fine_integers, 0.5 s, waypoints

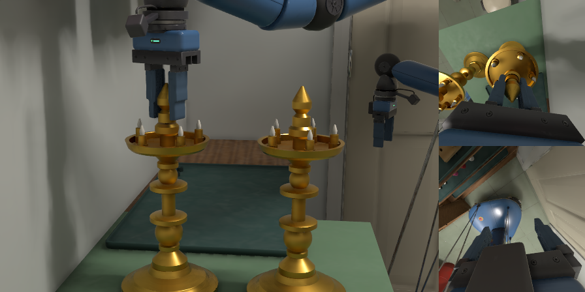R 272 -215 843, 0 0 -100, 0 -100 0, 94. L 348 820 1076, 0 0 -100, 100 -6 0, 29. Base. Camera -180 1589 1230, 48 -85 -22, -87 -49 0
27212,-21483,84275,31409,-1,-13,9400,34813,81954,107574,-22849,-21556,-27,2909,0,0,0

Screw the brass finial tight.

27200,-21533,84286,31416,0,-4,9400,34850,81908,107798,-21717,-22684,-47,4409,-2,-1,1
